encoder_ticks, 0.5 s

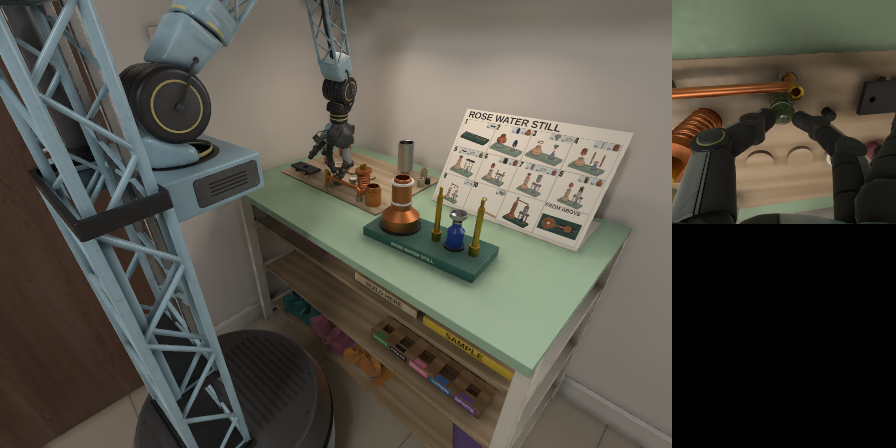R joints 2 42 10 119 -1 19 -74, 620 96 814, 1 11 -99, 17 98 11, 19, tips 0 -22 176, 30 125 157, 0 20 178, -30 124 157. Torso joints 520. Base. Camera -205 -707 1285, 60 61 -52, 68 -73 -5
2066,2522,2160,3398,2041,2262,1207,19,0,-22,176,30,125,157,0,20,178,-30,124,157,520,0,0,2048

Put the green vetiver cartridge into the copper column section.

2067,2523,2161,3399,2041,2259,1207,9,0,-17,176,30,125,157,0,16,178,-30,124,158,520,0,0,2048
